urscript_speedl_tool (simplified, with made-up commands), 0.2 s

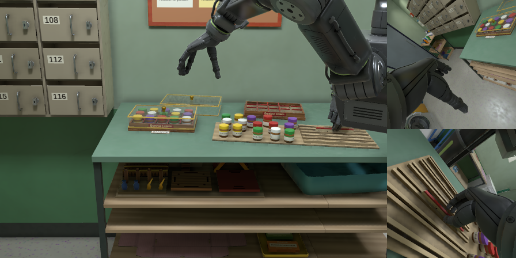R 570 541 1538, -22 98 2, -12 0 -99, 14, tips 13 26 104, 20 53 105, 5 53 105, -9 34 55, -18 33 50. L 23 232 1091, 0 100 0, 87 0 -50, 81, tips 13 10 103, 18 -89 104, 3 -90 105, -11 -90 102, -24 -88 86. Base. Camera 581, 0 34 94, 100 -1 0

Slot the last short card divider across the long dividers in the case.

right: speedl(in_tool([0.006, -0.002, 0.018, 0.00, 0.00, 0.00]), a=5)
right: rq_move(211)
right: set_thumb([0.000, 0.000, 0.000])
right: set_index([0.000, 0.000, 0.000])
right: set_middle([0.000, 0.000, 0.000])
right: set_ring([0.000, 0.000, 0.000])
right: set_little([0.000, 0.000, 0.000])
left: speedl(in_tool([0.000, 0.000, 0.000, 0.00, 0.00, 0.00]), a=5)
left: rq_move(0)
left: set_thumb([0.000, 0.000, 0.000])
left: set_index([0.000, 0.000, 0.000])
left: set_middle([0.000, 0.000, 0.000])
left: set_ring([0.000, 0.000, 0.000])
left: set_little([0.000, 0.000, 0.000])
set_base([0.000, 0.000, 0.00])
